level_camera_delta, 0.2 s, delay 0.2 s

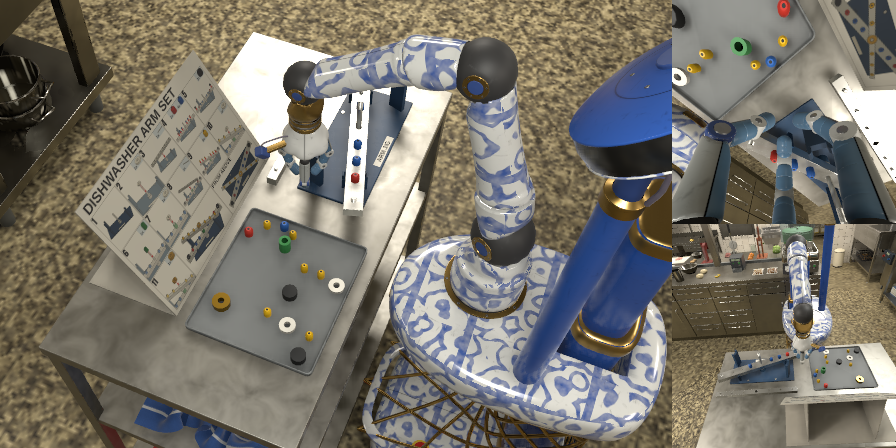R -24 1233 959, 0 100 0, 1 0 100, 24, tips 0 -20 147, 17 10 147, -17 10 147. Base. Camera 1360, 2 83 56, 100 -3 0

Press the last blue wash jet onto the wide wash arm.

R461539459499529501499t500500500i500500500m500500500 B500500500
